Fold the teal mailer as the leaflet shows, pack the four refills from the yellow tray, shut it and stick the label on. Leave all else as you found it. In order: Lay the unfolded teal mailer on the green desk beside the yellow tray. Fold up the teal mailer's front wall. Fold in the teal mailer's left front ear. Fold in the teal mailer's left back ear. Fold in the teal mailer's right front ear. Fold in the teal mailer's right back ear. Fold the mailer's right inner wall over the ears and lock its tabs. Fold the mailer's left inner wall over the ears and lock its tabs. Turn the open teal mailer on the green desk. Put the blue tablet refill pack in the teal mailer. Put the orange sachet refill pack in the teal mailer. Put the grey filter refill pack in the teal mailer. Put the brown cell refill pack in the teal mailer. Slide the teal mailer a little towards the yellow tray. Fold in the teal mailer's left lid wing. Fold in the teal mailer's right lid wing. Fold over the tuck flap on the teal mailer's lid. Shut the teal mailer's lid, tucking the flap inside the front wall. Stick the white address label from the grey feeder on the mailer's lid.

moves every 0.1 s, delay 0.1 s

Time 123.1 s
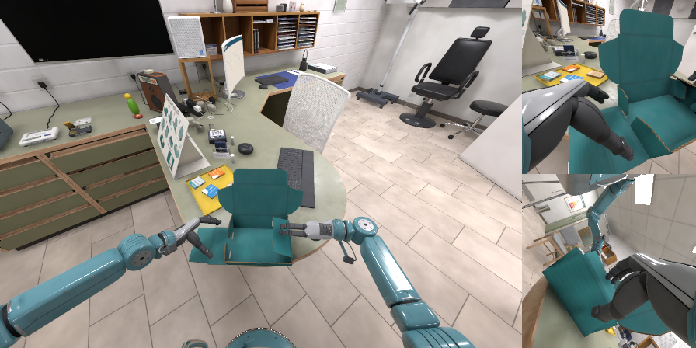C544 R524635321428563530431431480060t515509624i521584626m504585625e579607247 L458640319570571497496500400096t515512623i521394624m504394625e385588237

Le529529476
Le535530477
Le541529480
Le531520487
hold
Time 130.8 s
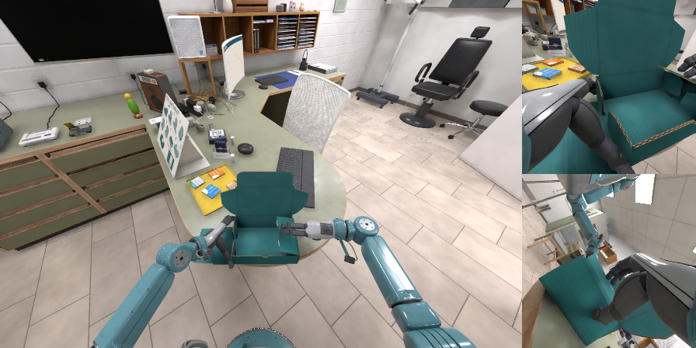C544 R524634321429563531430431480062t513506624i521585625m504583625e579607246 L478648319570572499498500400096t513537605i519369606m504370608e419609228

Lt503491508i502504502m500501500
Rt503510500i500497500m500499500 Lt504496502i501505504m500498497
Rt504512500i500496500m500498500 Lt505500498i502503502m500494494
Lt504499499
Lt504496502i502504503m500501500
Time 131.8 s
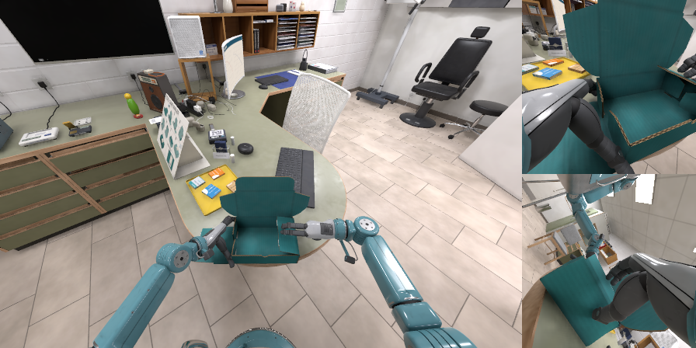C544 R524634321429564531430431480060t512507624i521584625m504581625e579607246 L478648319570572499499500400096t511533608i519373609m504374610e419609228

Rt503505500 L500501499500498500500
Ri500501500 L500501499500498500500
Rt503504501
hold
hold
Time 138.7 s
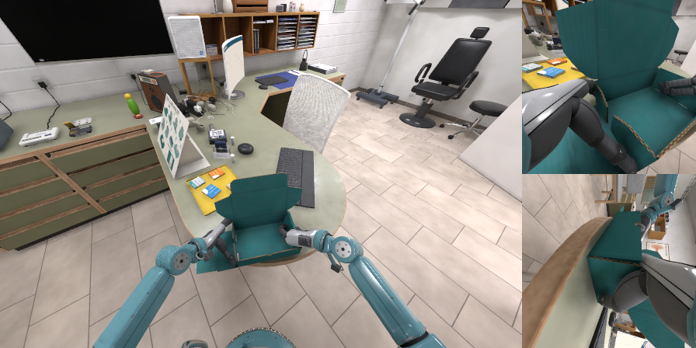C544 R526647332488563576401492491013t513533623i520562624m505562624e581609234 L478648319570572501502500400096t515527614i521378612m504377613e420609227

Rt503505499
Ri500499500m500499500 Lt500499501
Rt503508498i500497499m500498499
R500510500t504517494i500491497m500495498 Lm500500501
Rt504524491i500487495m500492497 Li501502501m500501501
R500511499 Lt500498501i501502502
Rt505524491i499487495m500492497 Li501503502m500502501
hold
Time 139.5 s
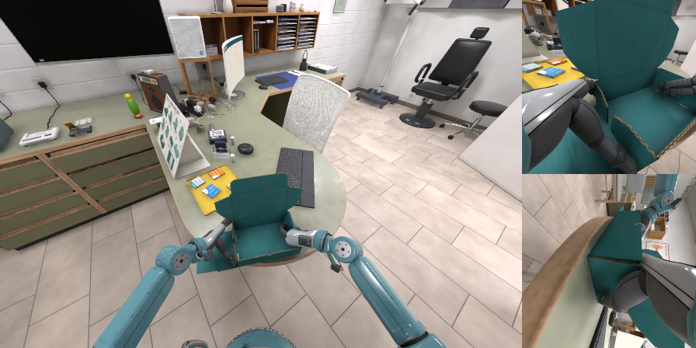C544 R526648332488563576401491491011t513534623i521560624m504561624e581609234 L478648320570572501502500400096t514526615i520379613m504378614e420609227

Lt501498501
Lm500501501
hold
Li500502502
Lt500498501
Li500503502m500501501
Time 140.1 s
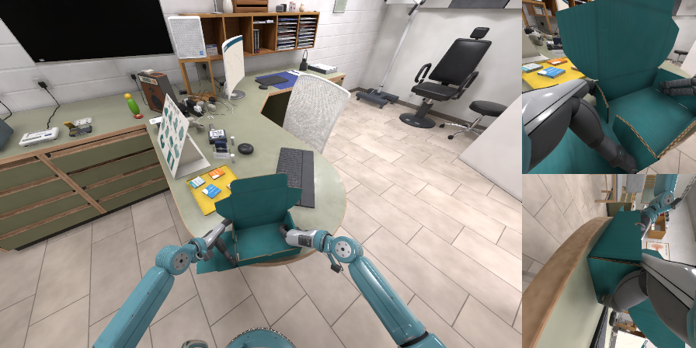C544 R526648332488564576401491491011t513534623i520560624m504561624e581609234 L478648320570572501502500400096t515524616i520379614m504379615e420609227

R500509500
R500506500 Lt501498501i501504502
R499503500 Lm500501501
R499502500
R499501499
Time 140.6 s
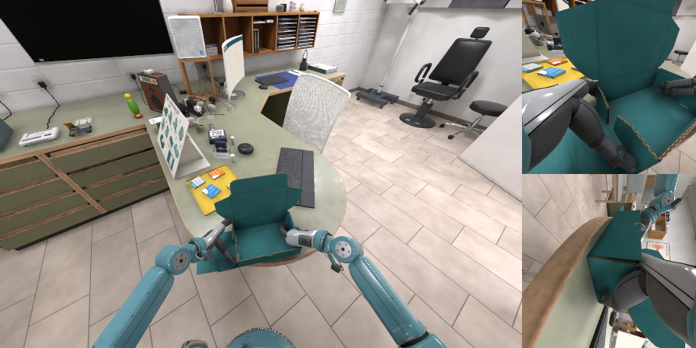C544 R526647331488564576401492491009t513535623i520559623m504560624e581609234 L478648319570572501502500400096t515523616i520381615m504380616e420609226

Rt504521491i500490497m500491497 Lt500498501i501502501m500501500
hold
Li500501501m500501501
Lt500499501i500501501m500501501
Lt501498501
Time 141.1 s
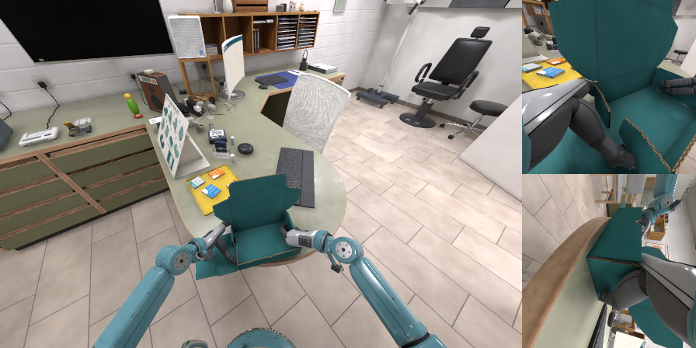C544 R526647331487563577401491490004t514538623i520556623m503559624e582608233 L478648319570572501502500400096t515521617i521383617m504381617e420609226

Li500502501m500502501
Li500502501
Lt500498501
hold
Li500501501m500501501
R500504500
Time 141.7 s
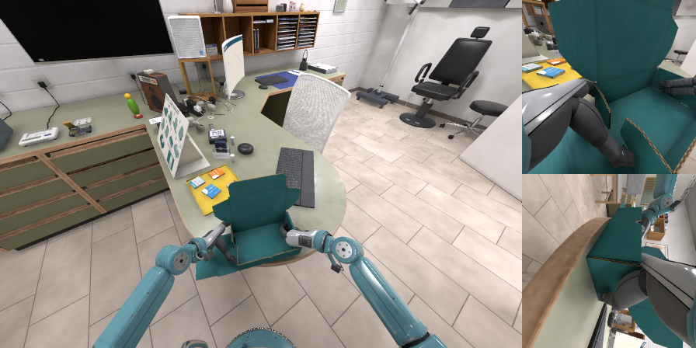C544 R526647331487563577401491490004t514538623i520556623m503559624e582608233 L478648319570572501502500400096t515519619i521385618m504383618e420609226

R500506500 Lt500499501i500502501
R500509500t503522491 Lt500498501i500502501m500501501
R500511500
R500511500
R500512500 Li500501501m500501500
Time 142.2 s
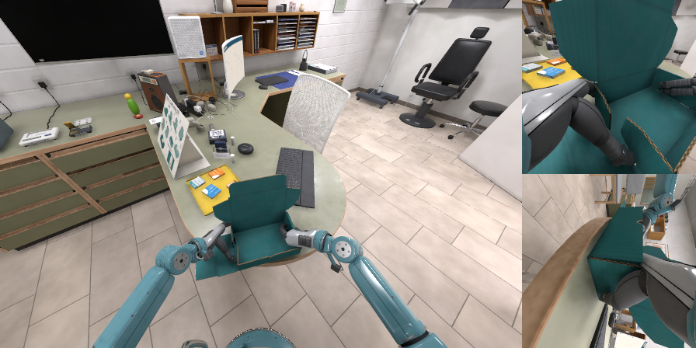C544 R526648332487563576401491491004t513538623i520556623m503559624e582608234 L478648320570572501502500400096t514517619i521387619m504385620e420609227

hold
R500512500 Lt501499500
Lt501498501i501502501m500502501
hold
Lm500501501
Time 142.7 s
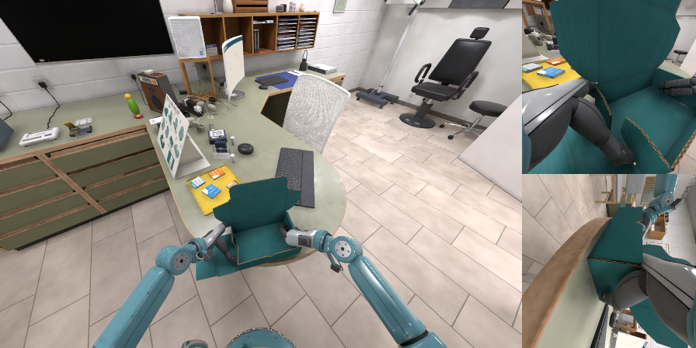C544 R526648332487564576401491491004t512538623i520556623m503559624e582608235 L478648320570572501502500400096t515516620i521388620m504387620e420610227

Li500501501
Lt500501500
hold
hold
R500501501500500500500 Li500499500
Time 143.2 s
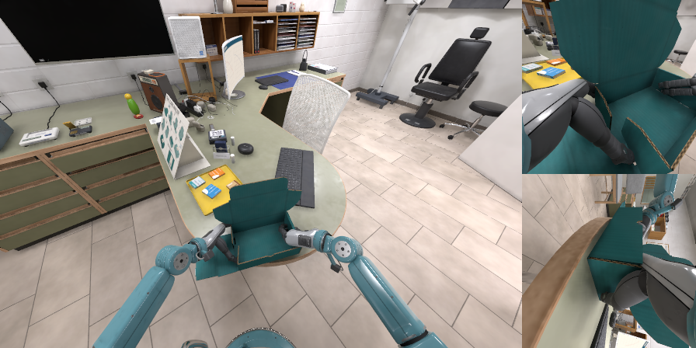C544 R526648332487564576401491491004t512538623i520556623m503559624e582608235 L478648320570572501502500400096t515517620i521389621m504387621e420609227

hold
Rt506521491i500489496m501492497 Li500501500m500501501
hold
hold
R500500500500500500500
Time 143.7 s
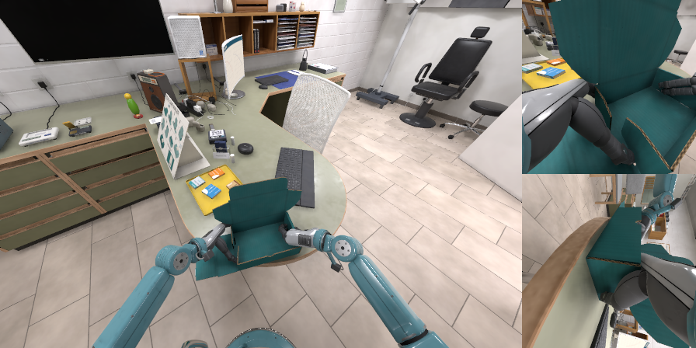C544 R526647331487564575401491491004t513538623i521556624m504559625e582608234 L478648319570572501502500400096t514517620i521389621m505387621e420609226

hold
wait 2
Rt503514495i500493497m500495498 Lt501501500i500499500m499500500
Rt501503499i500498499m500499499 Lt499507498i500493497m499494497
Rt500499500i500501500m500501500 Lt501515492i500489493m499488492
Rt500499500i500502500m500501500 Lt503517487i500487490m500487489
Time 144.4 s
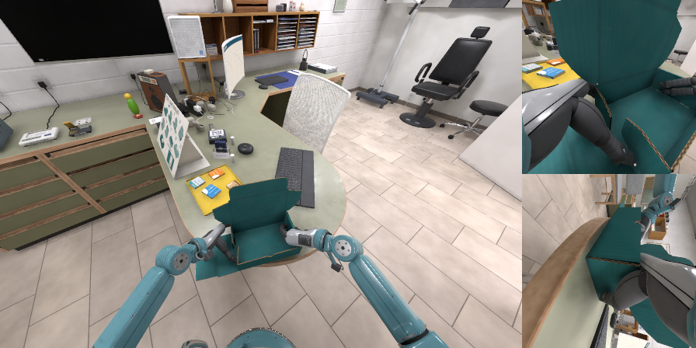C544 R526647331487565575401491490006t513537623i521556624m504560625e582608234 L478648319570572501502500400096t514521619i521385619m504384620e420609226

Rt500499500i500502500m500502500 Lt502513488i501486488m500491492
Rt500498500i500503500m500503500 Lt498507493i501488489m500492493
Rt501492500i500507501m500508500 Lt498503497i501491492
Rt502488500i500510501m500508500 Lt499501499i500495495m500497498
Rt503487500i500508501
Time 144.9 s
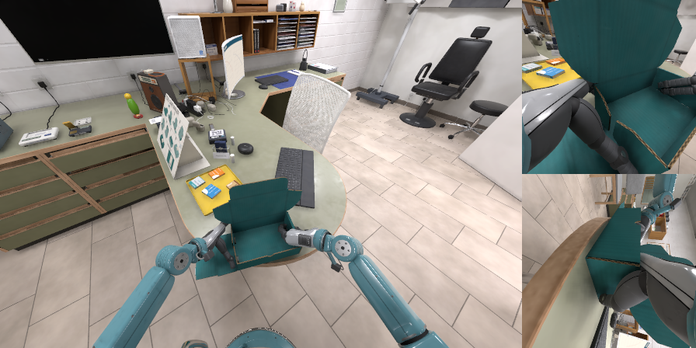C544 R526647331487565575401491491017t513531623i521562624m504565625e582608234 L478648319570572501502500400096t515536607i522368604m504370608e420609226

Rt502492501 Li500501501
R500499502503497499500t501497501i500503501 L496500500i500503503
R499495507508488496500t500501501 L485498500i500503504
R499488510508482493500m500501500 L473494500i500502503
R501480502502487495500 L464485500
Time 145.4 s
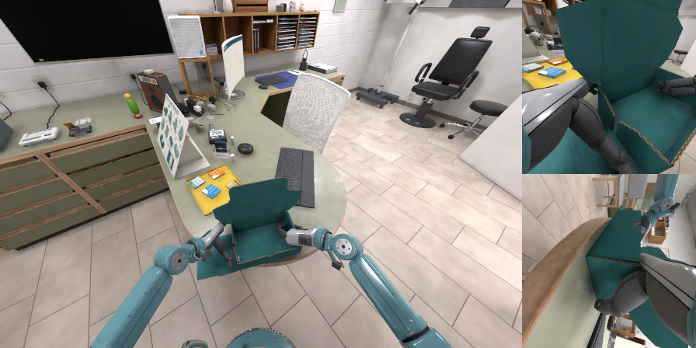C544 R525646333482560578402496480032t515522624i521570626m504570625e585606240 L474648319570572501502500400096t515536607i521369606m504370608e415608226

R503473491496495499500 L464479497501499499500i500501501
R506469483490498505500 L477483488503494497500
R503471483485498506500t500497500i500504500m500503501 L490490481505490495500
R486479488482499498500t500491500i500509500m500509501 L497494479506488494500
R470487495480500489500t500487500i500514499m500513500 L494494479504488493500
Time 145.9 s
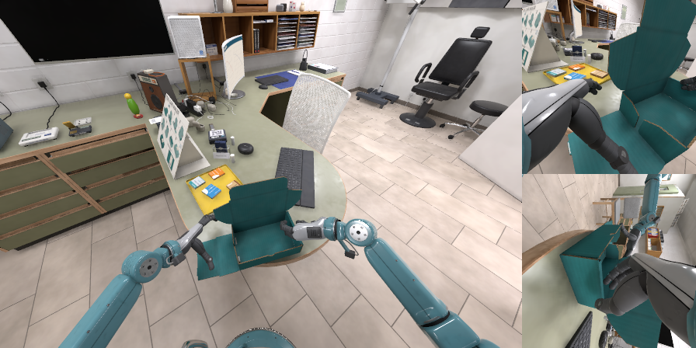C544 R526632327473570566405491471035t515522625i521572626m504572625e592603244 L462640314572568512512505401096t515536607i521370607m504370608e410604213

R464494499477500487500t500489500 L486493478499489491500
R468502500476499490500i500506500e466497544 L482493480495491491500
R474512501476499493500i500502500 L489496488496495494500
R480522502479499496500
R486532503488499498500
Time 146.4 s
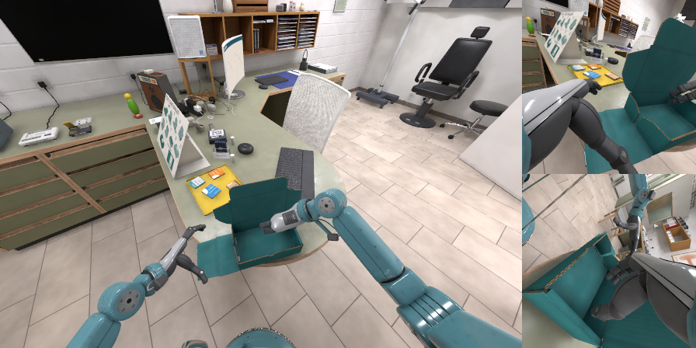C544 R511634325488594531404497472059t515510625i521584625m504584625e576601264 L456636306578559522527500404096t515536607i521370607m504370608e411601201

R491538503
R496533504 L500500500
R499523504
R499511502
R501510500
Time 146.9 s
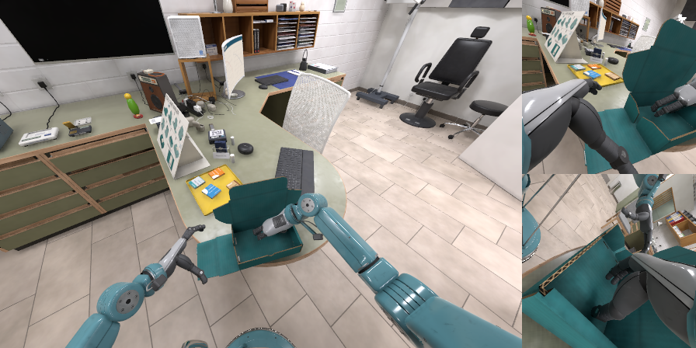C544 R507648327489596525404496472060t515509624i521584625m504584625e571601266 L456636306578559522527500404096t515536607i521370607m504370608e411601202

R501509501
hold
hold
Rt500502500
L499501502
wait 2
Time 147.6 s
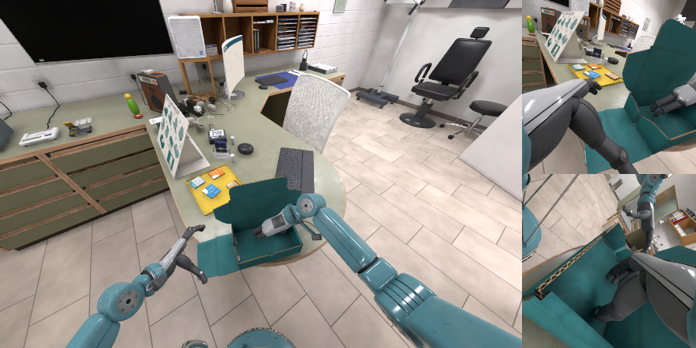C544 R507648327490596526404497472061t515508624i521585625m504584625e571601266 L456637306578559522527500404096t515536607i521370607m504370608e410601202

Rt500503501
hold
hold
R501510501
R501511501
hold
R502512501i500499500
Rt500504501i500499501
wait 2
Rt500502500
Rt500504500i500498500m500499500
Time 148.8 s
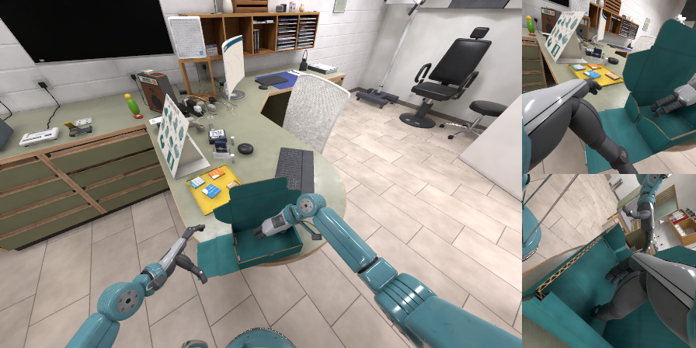C544 R507648327490596526404497472060t515509625i521584626m504584625e571601266 L456637306578559522527500404096t515536607i521370607m504370608e410601202

Rt500508500i500495500m500497500 Lt500499501i500502502
Rt501513499i500492499m500496500 Lt500494506i500508507m500504504
Lt500486511i500514512m500511510
Rt500514499i500492499 Lt499480514i500520514m500520515
R500512500t500513499 Lt501482511i500517511m500515512
Lt503488506i500512506m500511507
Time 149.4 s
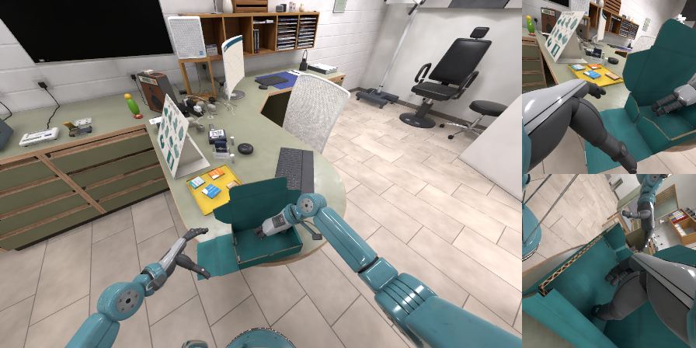C544 R507648328490596526404498473053t515511624i521580625m504580625e571601266 L456637306578559522527500404096t515518621i521388622m504386622e410601202

Lt501494502m500508503
hold
Lt498494502i500501501m500505501
R500512499t502506500i500499500m500501500 L496504498501501497500t499489501i500506501m500508500
Rt502503500i500501500m500502500 L491508494502501492500t500484501i500512501m500512500e463482505
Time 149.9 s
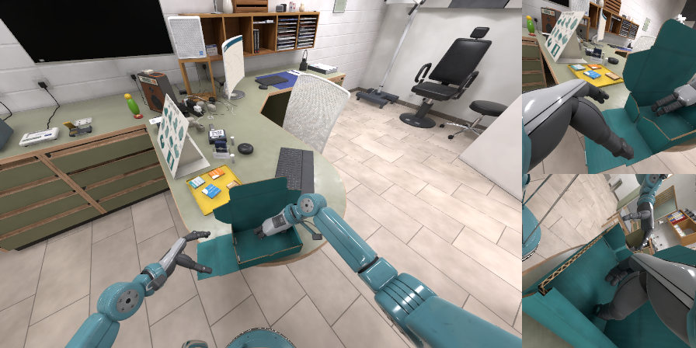C544 R507648328489596526404497472051t514513624i521579625m504580625e571601266 L456637306579558522526501404096t515508624i521396625m504396625e408600202

Rt502501501i500502501m500503500 L483513491501500490500t500487500i500514501m500512500e460479505
Rt502500501i500503501 L479515491501499491500t500489500i500512500m500513500e498495492
R501513500t501500501i500504501 L481513491502499491500t500488500i500512500m500512500e529510483
R501513500t501500500 L482515482503499491500t500487500i500511500m500512500
Ri500505500m500501500 L478523469t500488500i500512500m500512500
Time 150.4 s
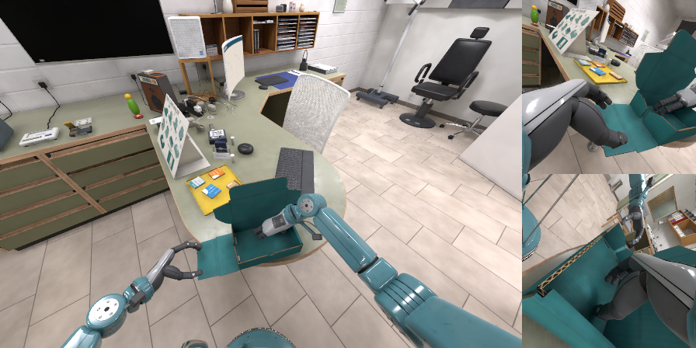C544 R507648328489596526404497472053t514512624i520578625m504583625e571601266 L446643299587543524527499404057t515487624i521417625m504415625e409598198

Rt502499500 L481530471501500498500t500490500i500512500m500512500
Rt502499500i501506500 L491535484t500491500i500512500m500512500
L504531498501500498500t500495500i500504500
L515520504501500496500t500495499i500505499m500502500
L525508507501500495500t500501500i500503500m500502500e511507509
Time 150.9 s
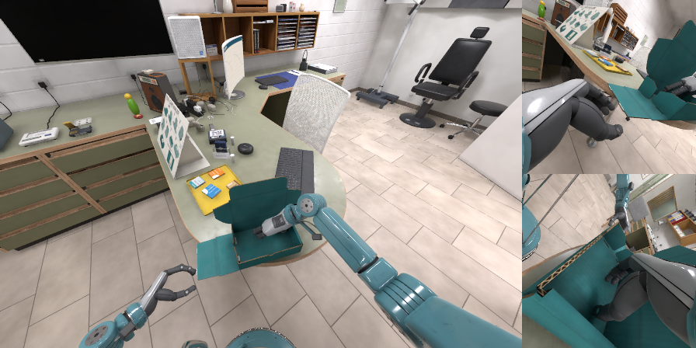C544 R507648328489596526404497472054t514512623i521578625m504584625e571601266 L445657291589538526528501404031t515476624i521430625m504430625e420602198

L533499510500500496500t500500499i500501500m500501500e508504504
Rt501498501 L528490509502501498500t501494499i500504499m500503499
L514482505506502500500t500500501i500498500m500499500
L506476503511504500500t500501501m500499500e498498497
L507473506515505500500i500496501e494499502
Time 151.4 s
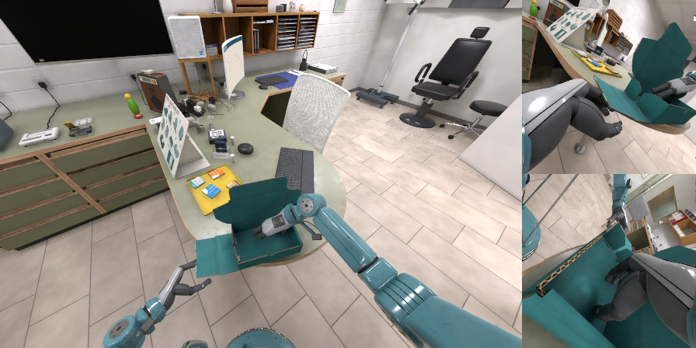C544 R507648328489596526404497472054t514511624i521579625m504584625e571601266 L455651294591532526525508403029t515475624i521431625m504431625e423603198

L512474509521506501500t500504500i500495500m500497500e500504509
L514476512528507502500t500501499i500498500m500500501e507509518
L517480514532508502500t500505500i501492500m500495500e514513527
L520483517533507502500t500501500i501495501m500499500e518515534
Ri500505501 L522488519533506502500t500506500i501490500m500494500e518515540
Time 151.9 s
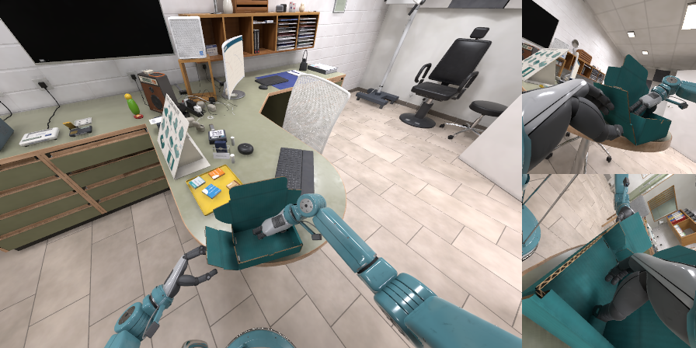C544 R507648328489596526404497472055t514511624i521579625m504584625e571601266 L463638300593522528512555417037t515479624i521426625m504427625e427608208

L522493521533506504500t500501500i500494500m500499500
L521494522531506506500t500505500i500491500m500495500
L520492522528505507500
L515493516520503506500
L506497508509501503500
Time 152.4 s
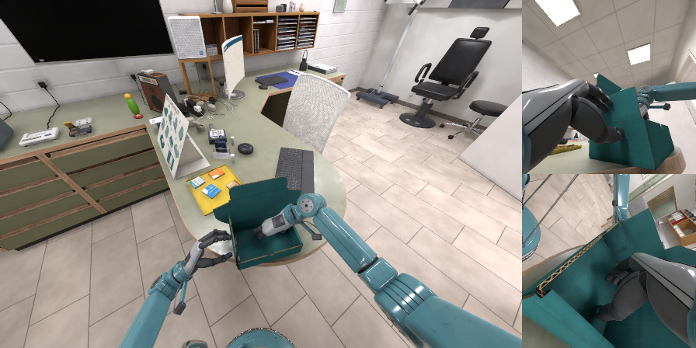C544 R507648328489596526404497472054t514511624i521579625m504584625e571601266 L474633310594515530500590456049t515484624i521417625m504422625e433612230

L501500503i500501500
Li500502500
Li500504500
Li500504500
L500502501i500505500
L501503501
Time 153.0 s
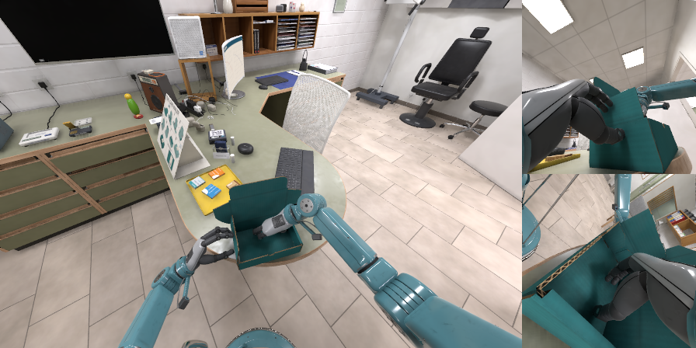C544 R507648328489596526404497472054t514511624i521579625m504584625e571601266 L474633311594515530499590457049t515484624i521420625m504422625e433612231

Li500504500
hold
L500501502
Li499502500
L500501502501500502500t500503500i499498500m500497500
L501498504505501508500t500504500i499496500
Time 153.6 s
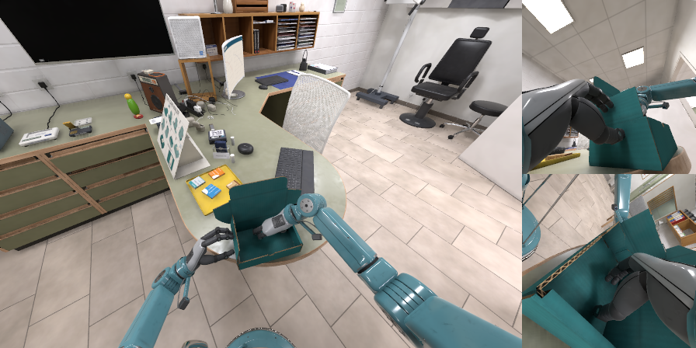C544 R507648328489596526404497472054t514511624i521579625m504584625e571601266 L474634311594515530499590457047t515484624i521423626m504422625e433612231

L503496507509501514500i500495500m500497500
L503495509512501517500i500495500e481497501
L504496509512501518500t500502500i500495500m500498500e475496501
L504497508512501519500t500503500i500494499m500497500e478496502
L505498508512501519500i500494499
